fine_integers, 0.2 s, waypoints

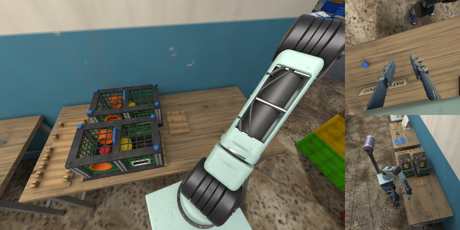R 236 -378 114, -3 2 -100, 16 99 1, 44. Base. Head -20 50. Camera -8 109 820, 60 -22 -77, -34 -94 0
23566,-37778,11352,-2560,-30978,-261,4406,0,0,0,-3488,8742

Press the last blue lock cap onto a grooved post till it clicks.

21497,-52254,6094,-2587,-31136,-57,4405,-46,38,-5,-3478,8740
